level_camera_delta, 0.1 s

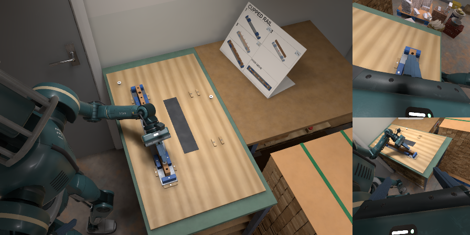R -228 869 226, 38 61 70, 88 0 -48, 110. L -46 1153 605, 35 56 -75, -91 0 -42, 0. Base. Camera 1248, 0 82 58, 100 0 0

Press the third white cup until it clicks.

R500500500 L500506500500500500501
